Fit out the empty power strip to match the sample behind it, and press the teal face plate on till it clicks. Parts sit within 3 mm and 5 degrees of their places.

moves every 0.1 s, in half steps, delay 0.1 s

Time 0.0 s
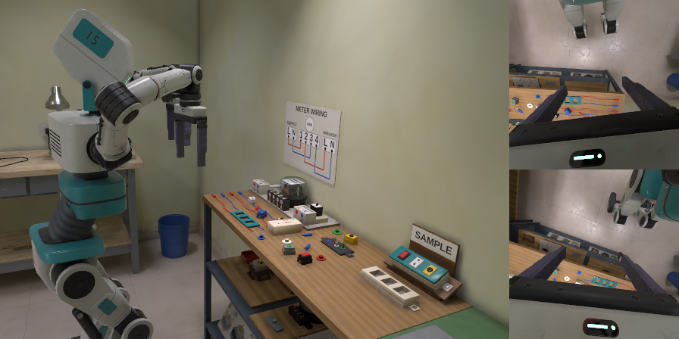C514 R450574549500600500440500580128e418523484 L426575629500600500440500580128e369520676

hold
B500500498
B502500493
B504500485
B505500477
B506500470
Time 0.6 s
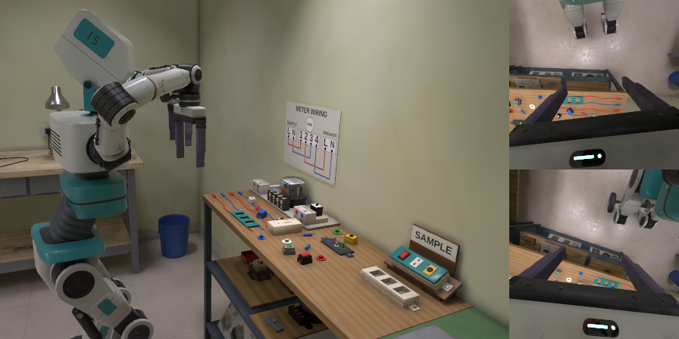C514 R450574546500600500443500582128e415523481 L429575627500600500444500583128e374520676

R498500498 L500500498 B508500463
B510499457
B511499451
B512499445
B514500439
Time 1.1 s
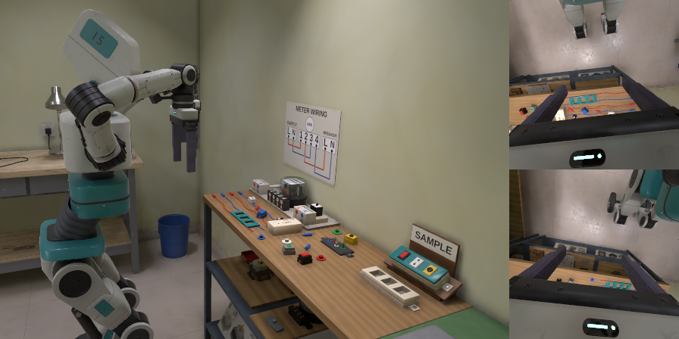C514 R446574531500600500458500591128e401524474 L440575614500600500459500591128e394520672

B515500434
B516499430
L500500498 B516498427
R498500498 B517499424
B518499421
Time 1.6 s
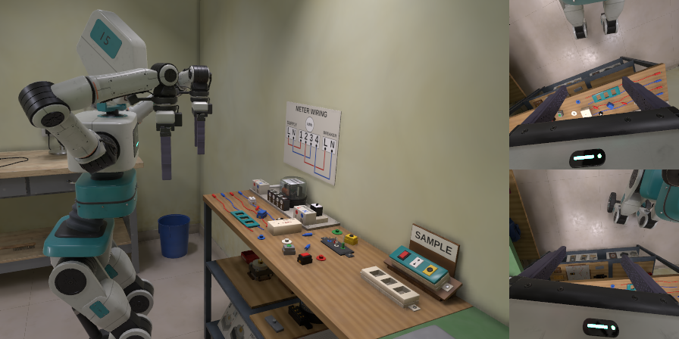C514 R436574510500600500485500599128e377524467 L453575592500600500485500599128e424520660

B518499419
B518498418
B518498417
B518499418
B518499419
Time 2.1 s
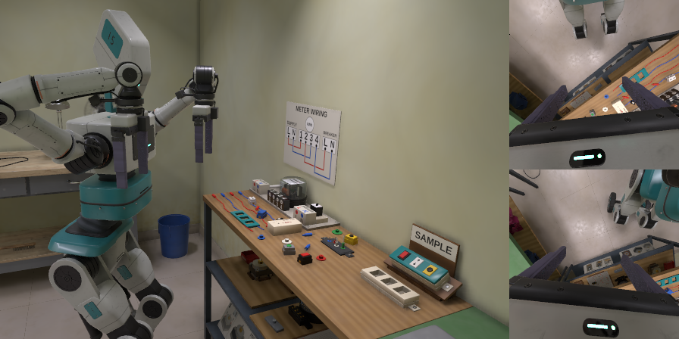C514 R420574492500600500513500599128e353524467 L459575565500600500513500599128e448520642

B518499420
B518499422
B517499426
R500500500 B516499430
B515499433
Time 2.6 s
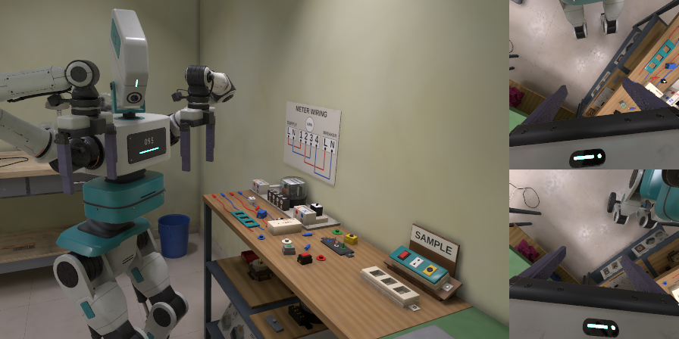C514 R396574478500600500544500590128e323524477 L457575535500600500544500590128e472520607

B513499438
B512499443
B511499449
B510500455
R502500500 B509500462
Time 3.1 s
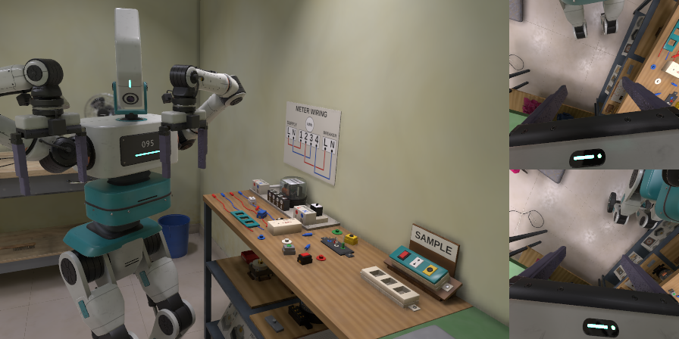C514 R378574473500600500562500579128e306524487 L450575516500600500562500578128e480520584

B508500468
L502500502 B506500475
B504500483
R502500500 B502500491
B501500499
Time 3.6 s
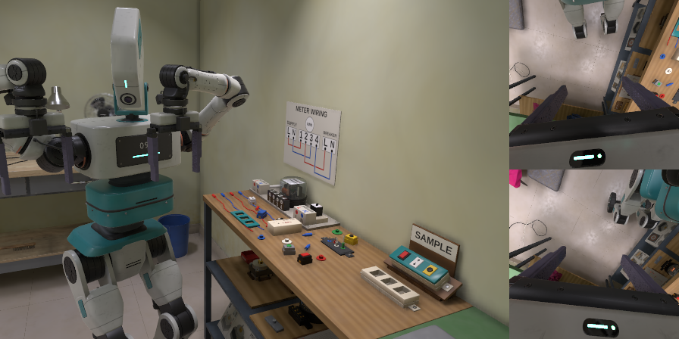C514 R372574472500600500568500573128e301524492 L446575509500600500568500573128e482520574

B502500509
B505500521
L502500500 B508500533
B512500544
R502500500 L502500500 B514501554
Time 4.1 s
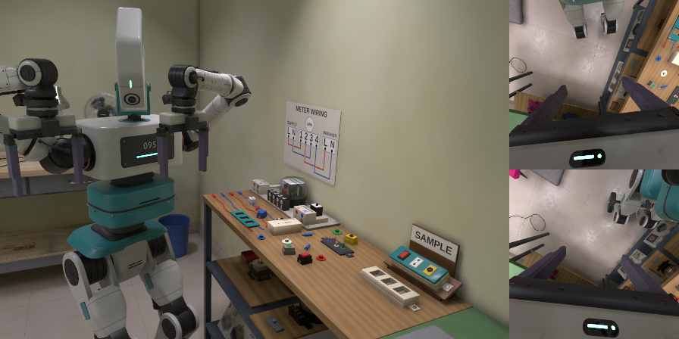C514 R384574469500600500561500579128e313523482 L455574513500600500561500579128e485520581

B516501562
B518501568
R502500500 B519501572
R502500498 L502500500 B519501575
B519501575
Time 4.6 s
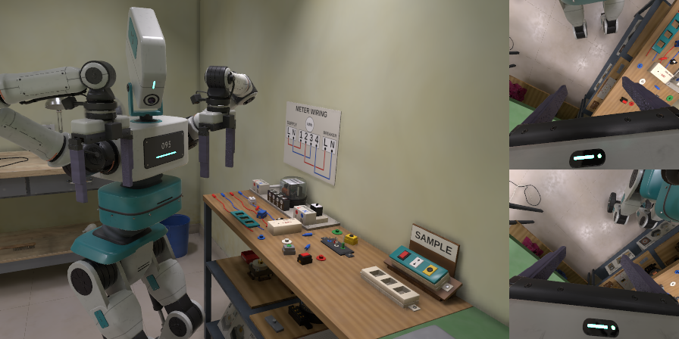C514 R418574466500600500541500591128e341523465 L476575526500600500541500591128e489520597

B519501574
B518502570
B517501564
B515501556
R498500500 B512501548
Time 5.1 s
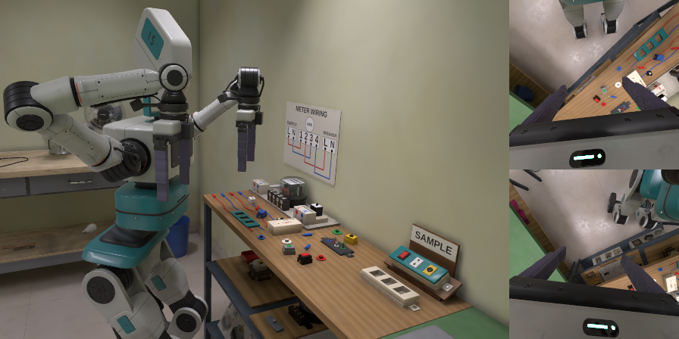C514 R456574473500600500515500599128e382523451 L496575546500600500516500599128e489520618

B509500537
L498500500 B506500526
B503500514
R496500497 L498500498
B501500501
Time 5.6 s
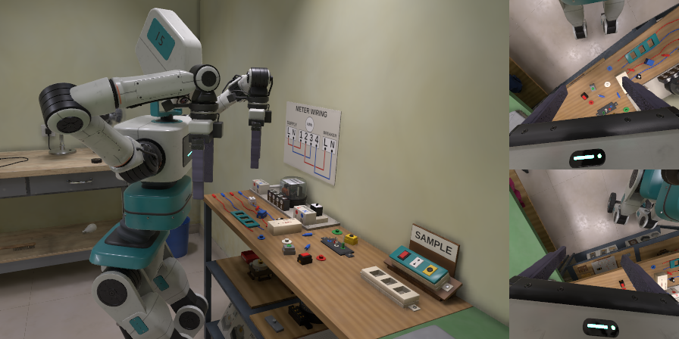C514 R469574478500600500505500600128e402523448 L502575555500600500505500600128e487520628

B501500502
B501500504
B502500506
B502500508
B502500509
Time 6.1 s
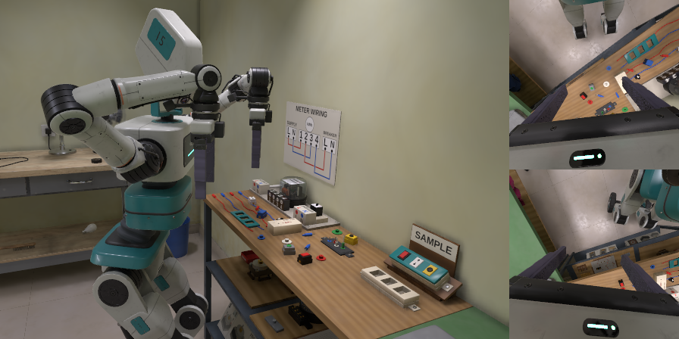C514 R471574479500600500503500600128e405524448 L503575557500600500503500600128e487520629

B503500510
B503500511
B503500512
B503500513
B504500514
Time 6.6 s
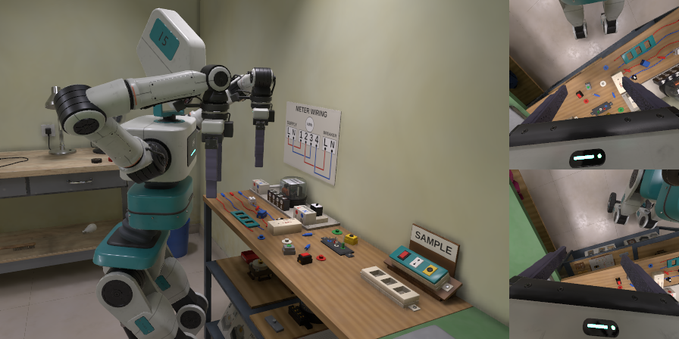C514 R477574482500600500499500600128e412524448 L505575561500600500499500600128e486520632

B504500515
B504500516
B504500517
B505500517
B505500517
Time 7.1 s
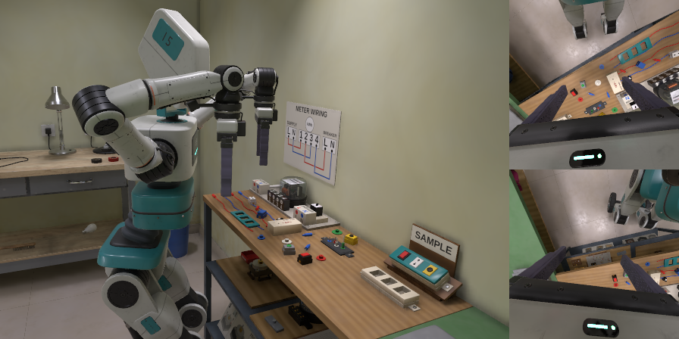C514 R484574485500600500493500600128e420524448 L507575566500600500493500600128e485520636

B504500517
B504500518
B505500518
B505500517
B504500516
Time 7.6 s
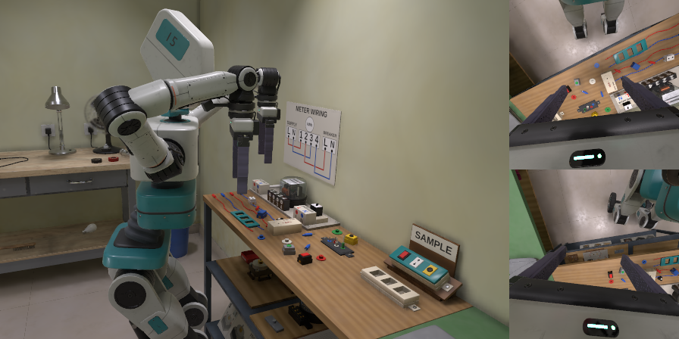C514 R493574491500600500486500599128e433524449 L511575573500600500486500599128e482520642

B504500516
B504500516
B504500515
B504500514
B503500513
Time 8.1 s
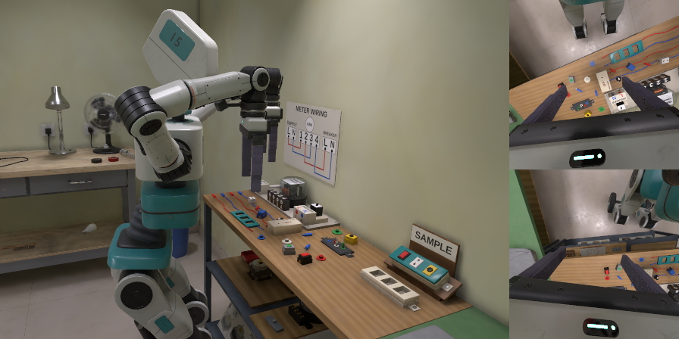C514 R499574495500600500480500598128e440524450 L512575578500600500481500598128e481520645

B503500512
B503500511
B503500510
B502500508
B501501507
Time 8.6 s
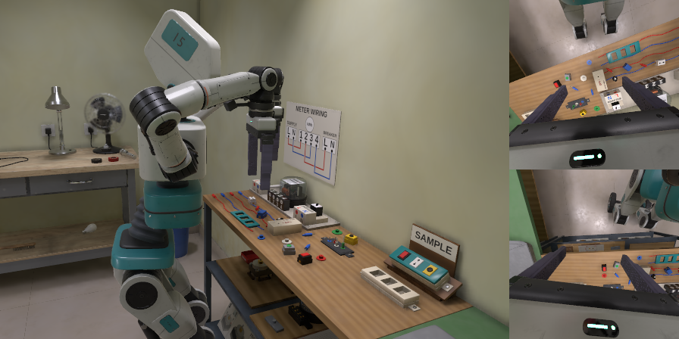C514 R504574499500600500476500597128e449524452 L513575583500600500476500597128e479520648

B501501506
B501500504
B501499502
R500500500 L500500498
hold
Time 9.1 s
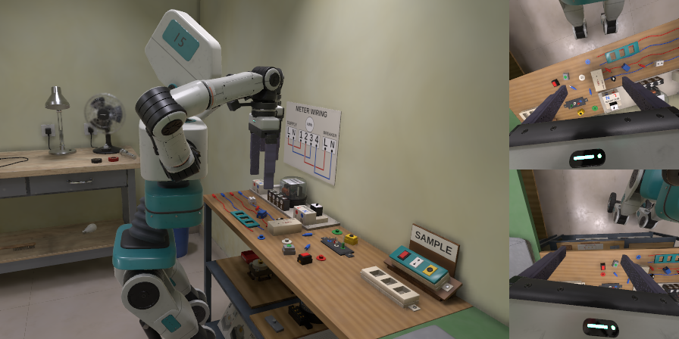C514 R505574501500600500475500597128e451523452 L514575584500600500475500597128e478520649

hold
hold
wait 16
B500500503
B500500515
B500500532
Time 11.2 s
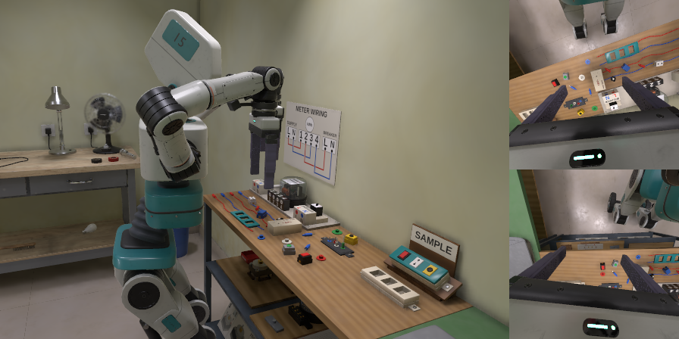C514 R506574501500600500474500597128e451523452 L514575585500600500474500597128e478520649

R502500502 B500500548
L499500504 B500500559
B500500564
R500500502 B500500563
B500500557
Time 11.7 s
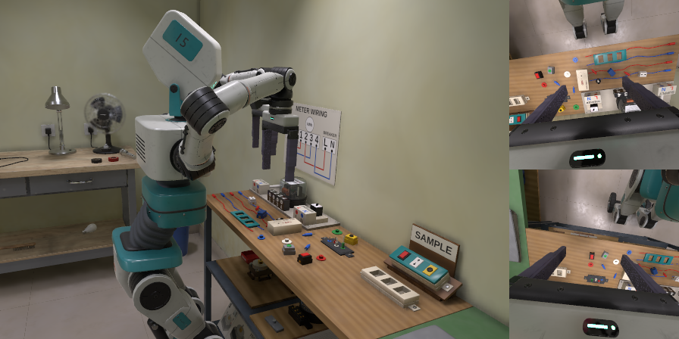C514 R520574523500600500453500588128e478523463 L508575606500600500453500588128e458520661

R500500500 B500500545
B500500529
R500500498 L500500498 B500500512
R499500496 L503500496
hold
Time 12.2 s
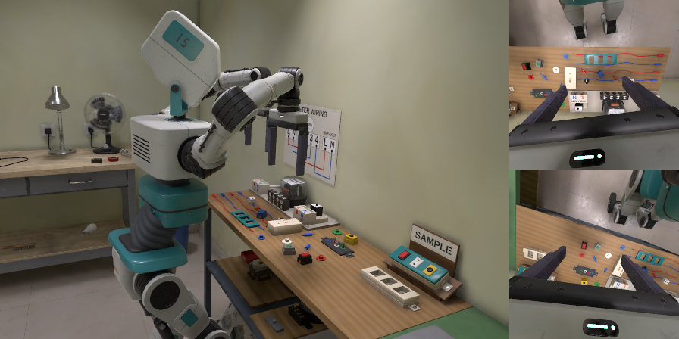C514 R524574532500600500445500583128e488523468 L505575614500600500445500583128e450520663

L500500500
hold
hold
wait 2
R502502498500502500500
R505506495502510500500
